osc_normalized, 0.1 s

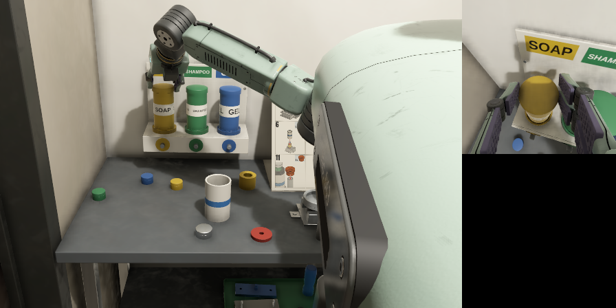R 854 528 249, 68 33 -65, 44 -90 0, 55. Camera -146 216 518, 90 11 -41, 14 -99 4

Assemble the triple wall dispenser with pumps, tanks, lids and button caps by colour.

[0.007, -0.004, -0.026, 0.000, 0.000, 0.000, 0.29]
